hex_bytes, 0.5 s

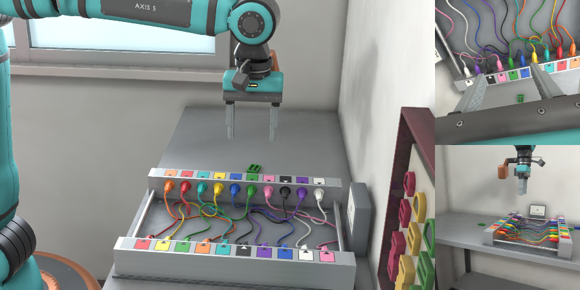R 70 451 1053, 0 100 0, -99 0 11, 70. Camera 651, 0 41 91, 100 0 0

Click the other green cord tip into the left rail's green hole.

done
